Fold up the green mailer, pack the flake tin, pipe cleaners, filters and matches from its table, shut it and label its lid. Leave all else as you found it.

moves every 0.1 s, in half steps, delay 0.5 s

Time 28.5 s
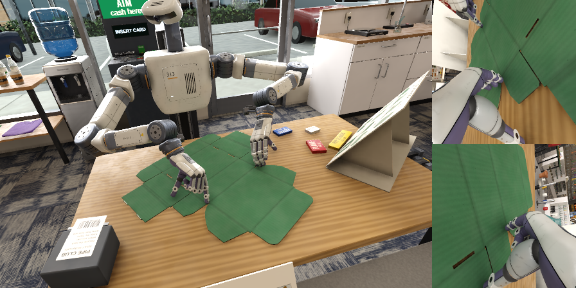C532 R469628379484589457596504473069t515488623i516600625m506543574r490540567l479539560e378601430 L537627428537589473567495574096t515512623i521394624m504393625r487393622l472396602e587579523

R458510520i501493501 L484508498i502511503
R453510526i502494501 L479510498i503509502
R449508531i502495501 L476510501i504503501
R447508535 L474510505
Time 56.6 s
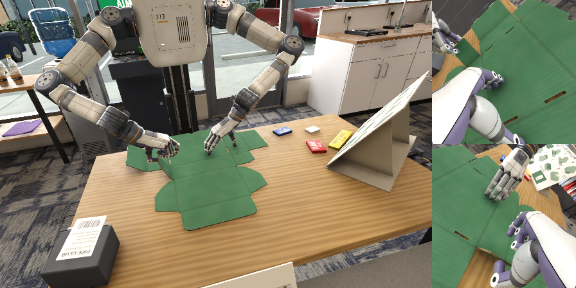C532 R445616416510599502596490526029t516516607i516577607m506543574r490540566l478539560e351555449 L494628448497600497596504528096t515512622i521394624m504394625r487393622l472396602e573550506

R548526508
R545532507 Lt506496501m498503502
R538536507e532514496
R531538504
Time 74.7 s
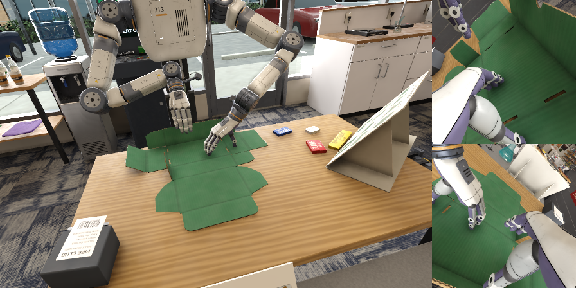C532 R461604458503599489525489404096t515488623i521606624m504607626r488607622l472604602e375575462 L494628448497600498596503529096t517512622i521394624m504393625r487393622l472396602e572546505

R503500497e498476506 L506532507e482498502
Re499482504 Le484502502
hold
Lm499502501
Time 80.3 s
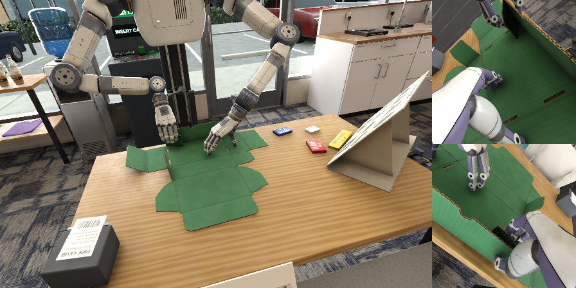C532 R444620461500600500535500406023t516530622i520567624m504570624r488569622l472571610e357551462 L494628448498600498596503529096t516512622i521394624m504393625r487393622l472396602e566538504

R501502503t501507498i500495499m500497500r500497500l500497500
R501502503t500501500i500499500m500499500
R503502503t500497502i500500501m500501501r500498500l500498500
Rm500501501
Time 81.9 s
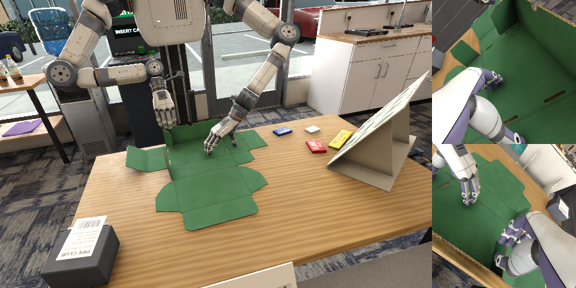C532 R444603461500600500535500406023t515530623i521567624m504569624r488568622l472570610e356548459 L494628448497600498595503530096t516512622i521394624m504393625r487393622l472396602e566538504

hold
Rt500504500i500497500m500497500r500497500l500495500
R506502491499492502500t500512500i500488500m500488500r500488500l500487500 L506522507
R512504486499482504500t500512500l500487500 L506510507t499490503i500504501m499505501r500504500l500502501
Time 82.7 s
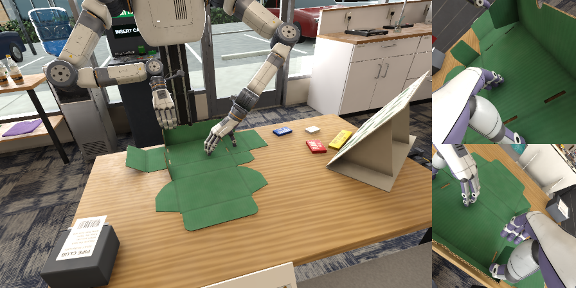C532 R444603462500600500535500406048t515515625i521578625m504579625r488580621l473580609e356548459 L494628448497600498595503530096t516512622i521394624m504394625r487393622l472396602e566538504

R518506481494462504500t500504500e501470470 L495404513500498500500t500491499i500512500m500512500r500512500l501511502
R519506480494462504500t500499500i500500501m500498500e504470469 L490418526500492500500t500496500m500512500r500512500l500512501
R520508482495462502500t501512496i500494498m500497499e504472474 L488450530500482500500t500496500m500505500r500505500l500507500
R517510483495462502500t502519494i500490497m500495499 L490480526499470502500t500498500m500505500r500505500
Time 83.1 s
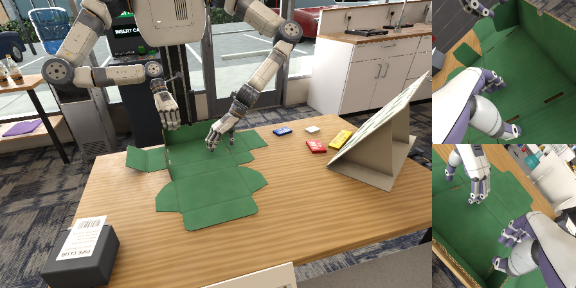C532 R448604457498600497554498416024t515527625i521566625m504566625r488566621l472567609e356546455 L495622449498600499596502529072t515494625i521410625m503405625r488405622l472404607e568536505

R515512484495462502500t501514496i500493498m500496499r500501500 L488498530499464502500t500493499i500504499m500502499r500502500l500501500
R513514484495460502500t500498501i500502500m500501500r500502500l500501500 L487500533499462502500t500499500i499500500m500502500
R513518484495460502500t499485504i500508502m500505501r500503500l500502500 L485500537499462502500t500493500i500504500m500502500
R512520486492462503500t499484504i500508502m500505501l500503500 L485502537497462501500t500502500i500498500
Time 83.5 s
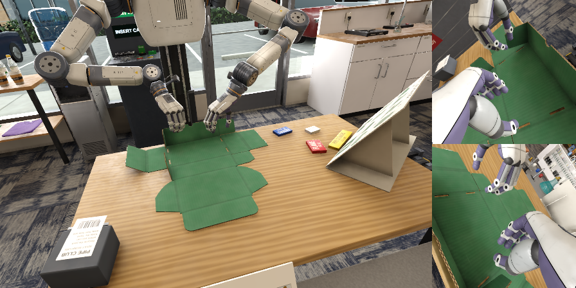C532 R452605453497600491575496434016t515532624i521563625m504563625r488562621l472565609e356540450 L493603452498600499594502533052t515487624i521422625m504418625r488419622l473418609e575527508

R512522487492462503500l500502500 L484502539497462501500i500499500
R511522489495462502500e520474471 L484502539498464499500
R509524488495462502500e525472469 L484502541498464499500e480538550
R506524490495462502500 L482500540497462501500e476536549
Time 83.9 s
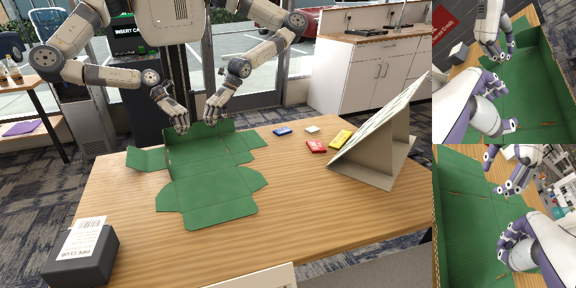C532 R455608450499599487591496459001t516543621i521558624m504560624r488563621l472565609e357534445 L491602459498600497583503556046t515483624i521424625m504421625r488421622l473420609e577530517

R506524491495462502500 L483500538497462501500e471538551
R506524491494462504500 L484502539497462501500
R507528492494464504500 L484502541498464499500
R508534490495468502500 L482500540500464500500
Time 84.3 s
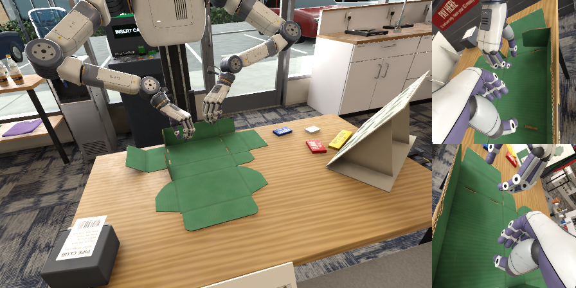C532 R458612447501598482599496486020t515529624i521565626m504564625r488565621l472567609e361530440 L488602467498600496565504576047t515484624i521423625m504422625r488421622l473420609e574538529

R505542493497480501500 L484500539499462502500
R501550496499492502500 L484502541497462501500
R500546500 L482502540498464499500
R500536500500500500500 L483500538498464499500
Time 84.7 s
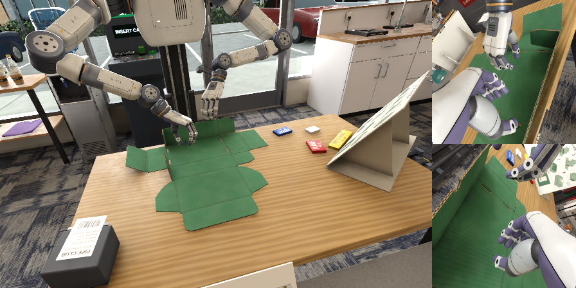C532 R459617445504597478599499514021t515529625i521565626m504564625r488565621l472567609e367524434 L484602476499600494541506591047t515484624i521423625m504422625r488421622l473420609e568546540

R496528499 L487502532498464499500e450526538
Ri501504501 L493506527498464499500
Ri501505501 L506518533500470500500
Rt501501500i502506502 L523532544500482500500
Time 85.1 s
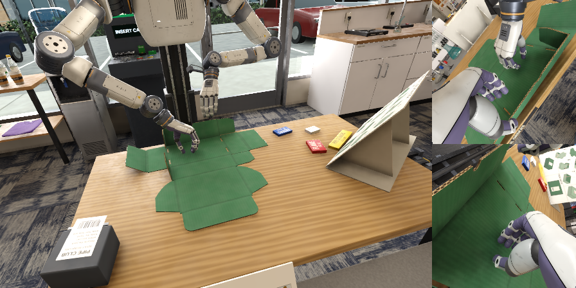C532 R460627444506597477596500527021t515529625i521564626m504564625r488565621l472567609e374524432 L481602484500600493514507599047t515484624i521423625m504422625r488421622l473420609e559554551

Rt501501500i502507502 L545546548500492500500
Rt501501500 L564560545
Ri502508502 L574570532e559448508
Ri502508503 L575572517502500501500
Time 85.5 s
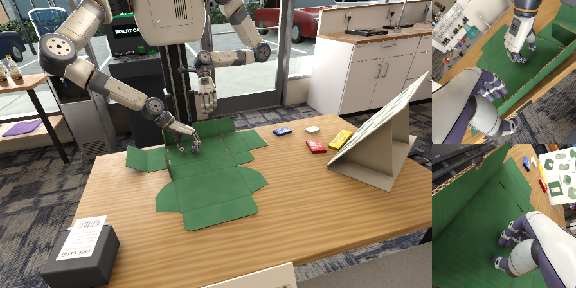C532 R461627444507597477596499527020t514528624i520561624m504564625r488565621l472567609e375526432 L478603492502600491488509599047t515484624i521423625m504422625r488421622l473420609e549559560

Rt500502500i502509503 L564562502
Ri502510503 L548548493
Ri502511503 L525526491
hold
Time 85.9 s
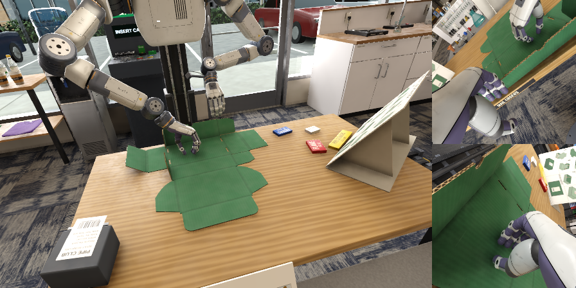C532 R461627444507597477596500527020t515528624i521561624m504564625r488565621l472567609e375526432 L489613502502600491482509598047t515484624i521423625m504422625r488421622l473420609e554552569

Ri502512503 L502500494
Rt500503500i502513503
Ri502513504
Ri502514504
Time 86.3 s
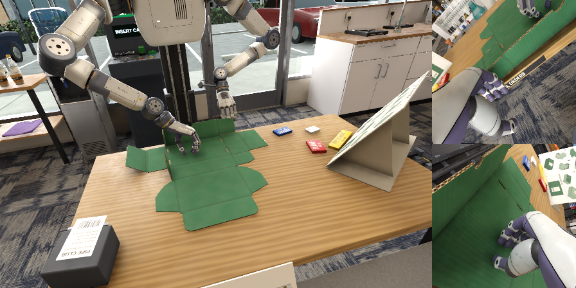C532 R461627444507597477596499527020t515528624i521561624m504564625r488565621l472567609e375526432 L500625503502600491482509598047t515484624i521423625m504422625r488421622l473420609e562545568

Ri502514504
Ri502516503 L500502494
Rt500501500
Ri502518503
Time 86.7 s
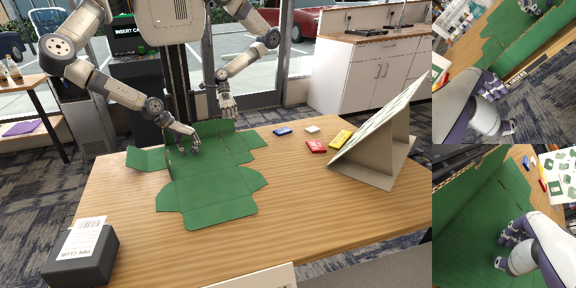C532 R461627444507597477596499527019t515529624i521562624m504564625r488565621l472567609e375526432 L501625502502600491482509598047t515484624i521423625m504422625r488421622l473420609e562545568

hold
Rt500499500i502519503
L507502488
Rt500498500i503520503 L523504464
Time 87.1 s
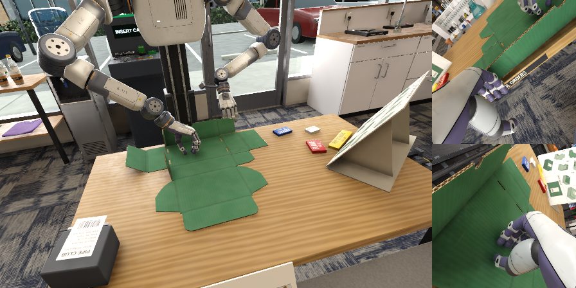C532 R461627444508597477596499527017t515530624i521561625m504564625r488565621l472567609e374526432 L501626502502600491482509598047t515484624i521423625m504422625r488421622l473420609e562545568

Ri503520504 L530504441
Rt500497501i503521504 L520504428e507510462
Rt500497501 L502502430m500499500
L487500437
Ri503522503 L471500448
Ri503523503 L458502455
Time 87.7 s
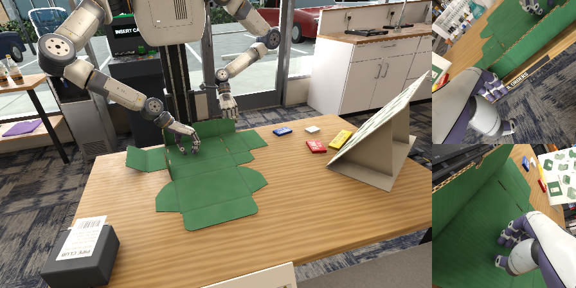C532 R461627444508597477596499527017t515531624i521562624m504564625r488565621l472567609e374526432 L502626499502600491482509598047t515484624i521423625m504423625r488421622l473420609e563545566

Ri503524503 L447498455504500501500t500498500i501500500r500503500l500503500
L437488442512500503500t500493500i500503500m500502500e456548444
Rt501498500i503525503 L436482440518500503500t501488499i500506500m500503500r500505500l500505500
L453480462t501484497i500509499m500505499
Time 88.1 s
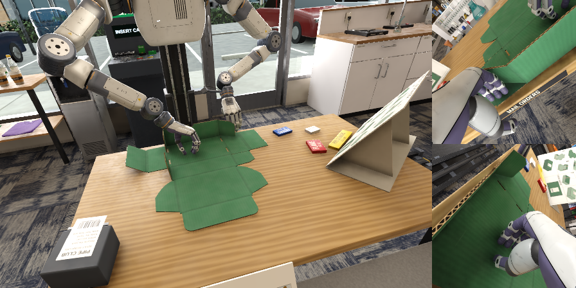C532 R461627444508597477596498527018t515529625i521562625m504564625r488565621l472567609e374526433 L504626486502600491482509598047t515484624i521423625m504422625r488421622l473420609e562549559

L473482487t501485497i500508499m500505499r500504500l500504500
Ri503526503 L490482498t502482496i500507499m500506499r500504500l500504500
L497482501i500506499r500506500l500505500
Ri503526503 L500482500i500506499m500504500r500505500l500505500
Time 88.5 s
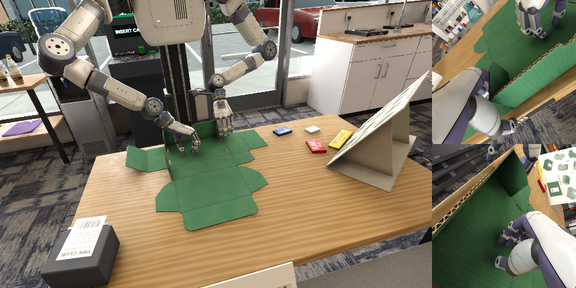C532 R461627444508597477596498527019t515529625i521562625m504564625r488565621l472567609e374526433 L493625476501600495482506598045t515483624i521424625m504422625r488423622l473422609e554558551

L500486500t501489498i500506499m500504500r500505500l500505500
Ri503527502 L500492500t501489498
Rt500501500i503527502 L499496502t501489498i500504500m500503500r500503500l500503500
Ri503527502 L499498502t501489497i500505499m500503499r500503500l500503500
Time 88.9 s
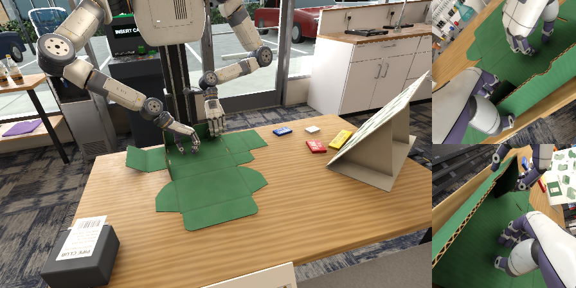C532 R461627444508597477596498527020t515528624i521563625m504564625r488565621l472567609e374526433 L485621472501600500482500598029t515473623i521432625m504428624r488428622l473426609e548562545

L501500503i500506499m500504500r500504500l500504500
L501502503t501491498i500506499m500504500r500504500l500504500
L501502503t501492498
L499500502t501494499m500502500r500503500l500503500
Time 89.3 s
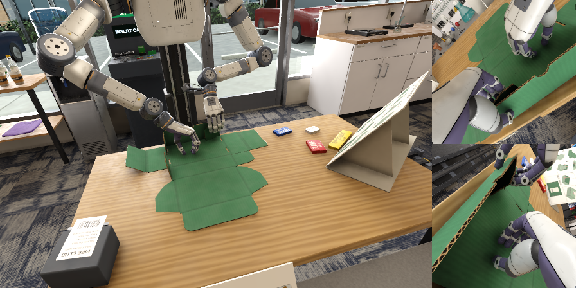C532 R461627444508597477596498527021t515528624i521563625m504564625r488565621l472567609e374526433 L484619473500600500482500598018t515468623i521437624m504433624r488434622l472432609e548562546

Rt499500500 L499502502t501499500i500502499r500503500l500503500
L500502500t501501501i500502500
L501494496i500501500r500501500l500501500
L504474489t500499499i500500501r500499500l500499500
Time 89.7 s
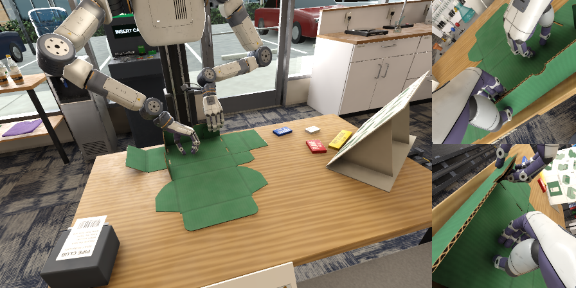C532 R461627444508597477596498527020t515529624i521564625m504564625r488565621l472567609e374526433 L484618475500600500482500598009t515463622i521441624m504437624r488438622l472436609e548562547

L507450481t500499499i500498500m500498500r500496500l500496500e509496482
L507428481t499500499i500496500m500495500r500494500l500494500e511496477
L506430485t500506500i500491500m500491501r500487500l501491500
Ri503526503 L504460491t500519501i500482501m500486501r500482500l500485500
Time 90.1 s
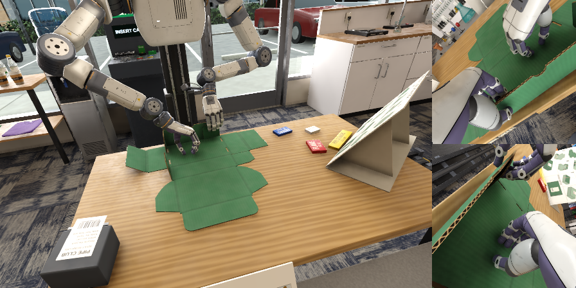C532 R461627444508597477596499527020t515529624i521564625m504564625r488565621l472567609e374526433 L483618476500600500482500598009t515464623i521441624m504439624r488442622l472440609e548563547

L502492494502500501500i500484501m500486501
L503502497t500514501i500489500r500490500l500489500
Lt500506500m500495500l500493500
L503502497t500503500m500498500
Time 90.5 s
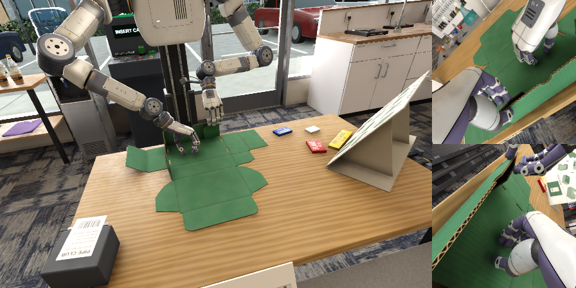C532 R461627444508597477596498527020t515529624i521564625m504564625r488565621l472567609e374526433 L484608473500600499482501598013t515466623i521439625m504437624r488439622l472437609e549562545

Li500499500
L504502495
L504504495
hold
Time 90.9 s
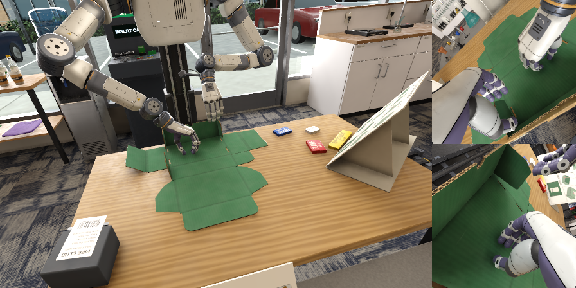C532 R461627444508597477596498527020t515529624i521563625m504564625r488565621l472567609e374526433 L484603473500600500482500598047t515484624i521422626m504422625r488421622l472422609e549562543

Ri503527502 L503502497
hold
hold
Rt501500500 Lt500502501i500497501m500502499
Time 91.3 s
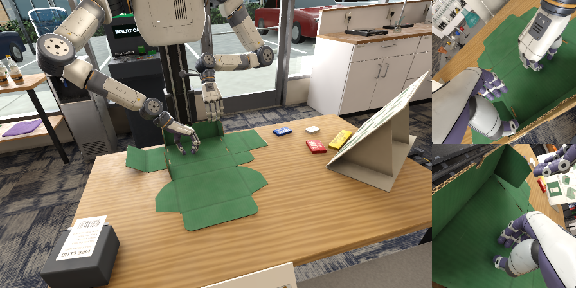C532 R461627444508597477596498527020t515529624i521563625m504564625r488565621l472567609e374526433 L484603473500600500482500598051t515486624i521420625m504420625r488419622l472417610e549562543

Lt500509501i498490501m500516491r500509498l501504500
Lt500518501i496483501m501531474r501528483l503523495
Lt500521499i495482499m502533457r502540459l507542476
Lt500517497i496485497m502521463r502531453l506538458
Lm501507475r502513465l503520459
Lt500504499r501502485l501504475
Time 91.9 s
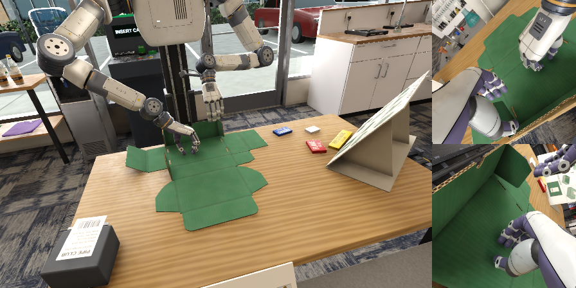C532 R461627444508597477596498527020t515529624i521564625m504564625r488565621l472567609e374526433 L484603473500600500482500598053t515488625i521418626m504421625r488420622l472417610e550562543

Lm500500495r500500495l500499489
Li500497499r500499495
Lr500499496l500499497
Ri503526503 L510502497500506500500t500485501i500512501
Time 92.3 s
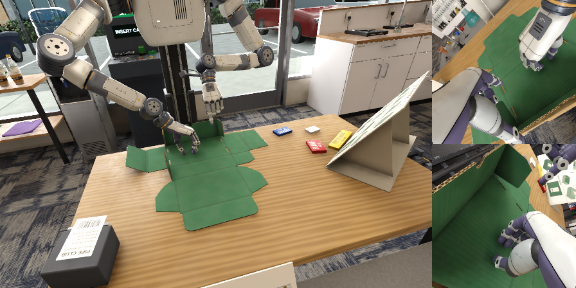C532 R461627444508597477596498527020t515529624i521564625m504564625r488565621l472567609e374526433 L484603473500600500482500598068t515510624i516398625m506457582r490460578l479461578e550562543

L523504496499514502500t500484501i500512501
L536504495497524501500t500486499i500513500
L550506494497532501500t500491494i500510490
L554506494497536501500t501489487i500512484
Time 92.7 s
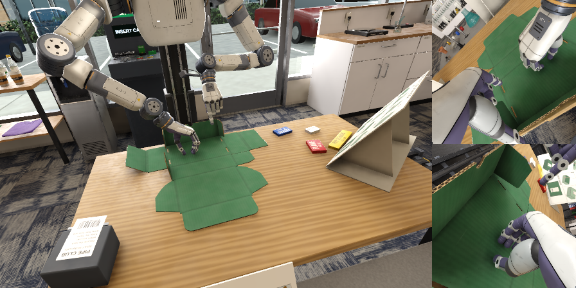C532 R461627444508597477596498527020t515529624i521564625m504564625r488565621l472567609e374526433 L484603473500600500482500598070t515512623i515397624m506457574r490460568l479461561e550562543

L556506494497538501500t501490484i501510483
L556506494497538503500t501492493i500501499
L556508494497540503500t499492498i501508497m500500498r500500498l500500498
Ri503527502 L556508494497540501500t499499500i500502499m500499500r500500499l500500499
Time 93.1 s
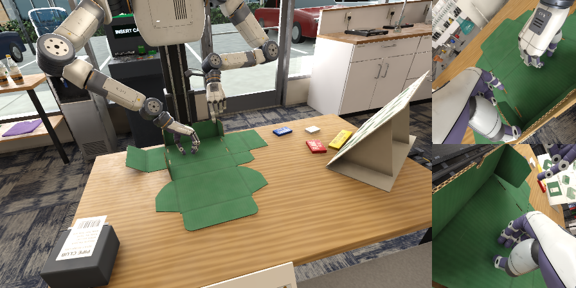C532 R461627444508597477596498527020t515529624i521564625m504564625r488565621l472567609e374526433 L489604472500600499495501600048t515496624i515410625m506457574r490460566l479461560e556557544

L554506494497538501500t499494497i501509493m500500498r500500498l500500498
L552508493497538501500t501488494i502511493m500500497r500500497l500500497
L550512494497538503500t501502497i500496499m500500501r500500501l500500501
L547516495499538504500
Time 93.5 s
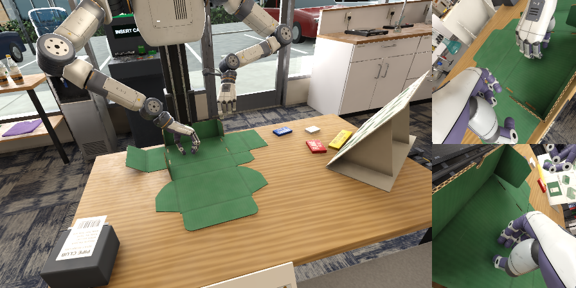C532 R461627444508597477596498527020t515529624i521563625m504564625r488565621l472567609e374526433 L500605472499600496522504597031t516484610i516420612m506457574r490460566l479461560e571542546

L543520494499538502500r500500502l500500502
Rt499500500 L538522491499532502500r500500501l500500501
L527518491499522502500
L517514494499514502500
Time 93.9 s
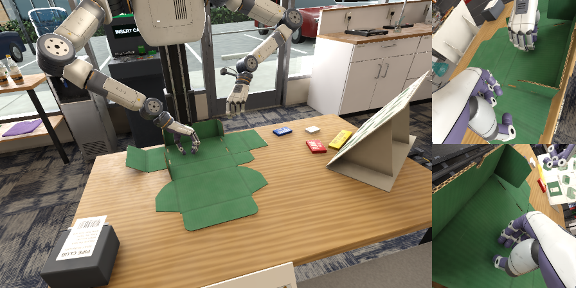C532 R461627444508597477596498527020t515529624i521564625m504564625r488565621l472567609e374526433 L511606472497600495549506587015t516475607i518432605m506457572r490460563l478461557e580527545

L512512496502512501500
L512512496502512501500
L508510497501512503500
L510510496501512503500e501474455
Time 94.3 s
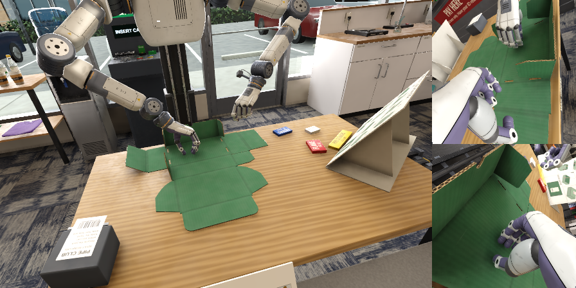C532 R461627444508597477596498527020t515529624i521564625m504564625r488565621l472567609e374526433 L519610471495600494569508572029t516483607i516422607m506456574r490460566l478461559e585517539

Rt501500500 L520516493501512498500e499494480
L524520494501518498500e496524516
L523522496500522500500e494536530
L525520497499524502500e494530521
